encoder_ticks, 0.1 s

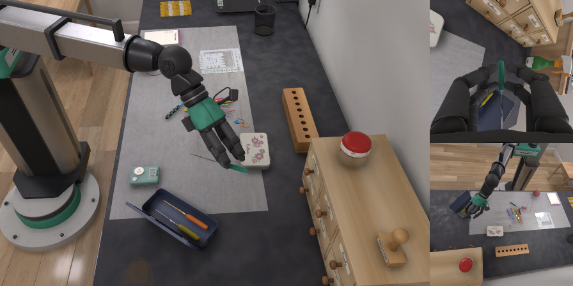R joints -65 164 168 -21 -51 49, 519 848 165, 52 45 -72, 72 22 66, 14, tips 18 -15 147, 18 16 147, -18 12 144, -18 -12 144. Torso joints 763. Camera 1056 800 801, -68 2 -73, 5 100 -3
1306,164,168,1806,1470,2610,14,18,-15,147,18,16,147,-18,12,144,-18,-12,144,763

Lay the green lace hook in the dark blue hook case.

1336,164,168,1853,1454,2725,14,18,-15,147,18,15,147,-18,8,143,-18,-8,143,763
